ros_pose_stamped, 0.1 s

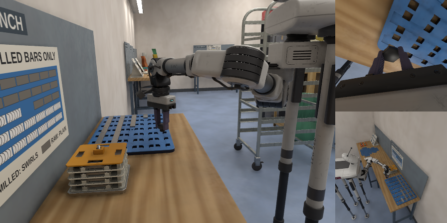R 642 53 99, 0 -1 -100, 81 -59 0, 33. Base. Camera 462 926 377, 17 -95 -24, -99 -17 -3
pose: {position: {x: 0.6418, y: 0.0528, z: 0.0988}, orientation: {x: 0.891, y: 0.453, z: -0.002, w: 0.003}}
gripper: {position: 0.0335}
base: {forward: 0.0000, left: 0.0000, turn_left: 0.000}

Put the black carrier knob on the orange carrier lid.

pose: {position: {x: 0.6645, y: 0.0927, z: 0.1117}, orientation: {x: 0.850, y: 0.526, z: -0.002, w: 0.001}}
gripper: {position: 0.0253}
